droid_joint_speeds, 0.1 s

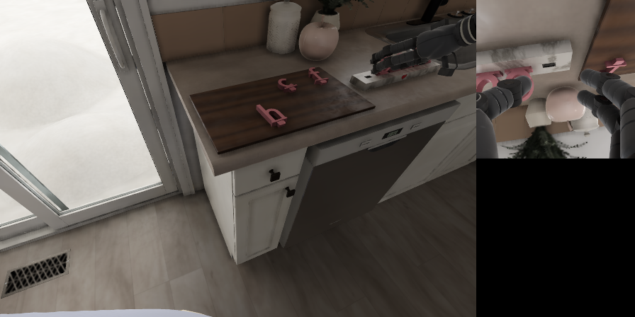R joints 124 45 -123 102 -30 13 31, 925 -141 89, 46 55 -70, -63 76 18, 62, tips 0 -43 177, 15 41 178, -15 41 178. Torso joints 498. Base. Head 22 47. Camera 130 24 403, 63 26 -73, 37 -93 -1

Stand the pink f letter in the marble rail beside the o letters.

[0.02, -0.35, 0.06, -0.39, -0.54, 0.72, -1.24, 0.59, 0.000, 0.000, 0.000, 0.000, 0.000, 0.000, 0.000, 0.000, 0.000, 0.001, 0.000, 0.000, 0.00, 0.00, 0.00]
